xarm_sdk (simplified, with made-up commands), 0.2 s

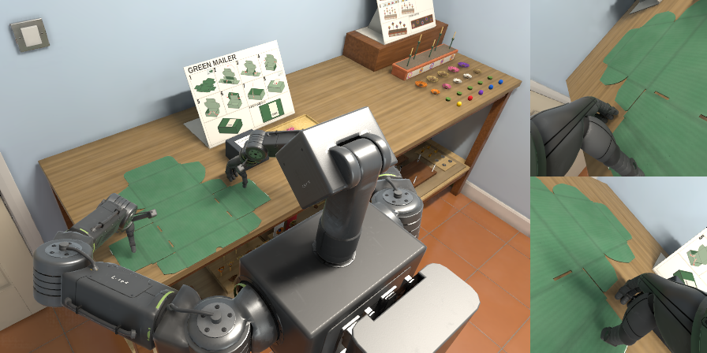R 638 -230 822, -14 -3 -99, 98 17 -14, 46, tips 12 10 105, 18 69 105, 3 69 105, -10 69 102, -24 71 92. L 618 162 826, -14 2 -99, -97 17 15, 81, tips 13 10 103, 18 -89 104, 3 -90 105, -11 -90 102, -24 -88 86. Base. Camera -186 364 1770, 56 -48 -67, -62 -79 5
right.set_servo_cartesian([637.9, -229.7, 822.1, -171.9, 0.3, 99.8])
right.set_gripper_position(489)
right.move_thumb(12.2, 9.9, 104.5)
right.move_index(17.6, 68.8, 105.1)
right.move_middle(3.4, 69.0, 105.0)
right.move_ring(-10.4, 69.4, 102.2)
right.move_little(-23.5, 70.8, 92.1)
left.set_servo_cartesian([617.9, 162.2, 825.9, 171.6, 0.0, -100.1])
left.set_gripper_position(850)
left.move_thumb(12.7, 10.4, 103.3)
left.move_index(17.7, -89.1, 104.2)
left.move_middle(3.3, -89.6, 105.2)
left.move_ring(-10.5, -90.1, 102.1)
left.move_little(-23.6, -87.9, 85.7)
base.move(0.0, 0.0, 0.0)

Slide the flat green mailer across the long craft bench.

right.set_servo_cartesian([617.0, -219.9, 812.7, -171.9, 0.3, 99.8])
right.set_gripper_position(488)
right.move_thumb(12.2, 10.1, 104.0)
right.move_index(17.6, 68.9, 105.1)
right.move_middle(3.4, 68.5, 104.8)
right.move_ring(-10.4, 69.5, 102.2)
left.set_servo_cartesian([597.6, 167.1, 816.7, 171.9, 0.0, -100.1])
base.move(0.0, -0.1, 0.0)
